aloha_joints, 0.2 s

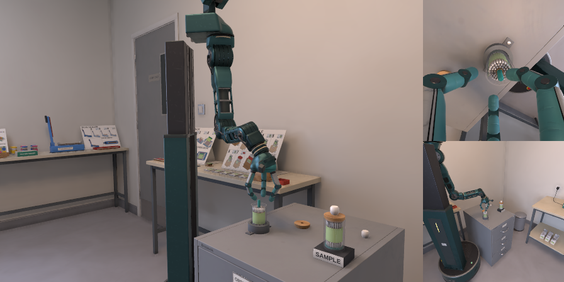R joints 65 5 93 20 -65 146, 272 -329 131, -3 2 -100, -83 56 3, 51, tips 0 -36 152, 27 15 152, -30 17 152. Torso joints 776. Base. Camera 265 -1418 422, -16 98 -8, 99 16 -2
[1.128, 0.079, 1.627, 0.353, -1.137, 2.555, 0.34, 0.000, -0.036, 0.152, 0.027, 0.015, 0.152, -0.030, 0.017, 0.152, 0.776, 0.000, 0.000, 0.000]

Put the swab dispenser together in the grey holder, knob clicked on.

[1.009, 0.148, 1.529, 0.359, -1.100, 2.548, 0.53, 0.000, -0.049, 0.152, 0.042, 0.024, 0.152, -0.043, 0.025, 0.152, 0.776, 0.000, 0.000, 0.000]
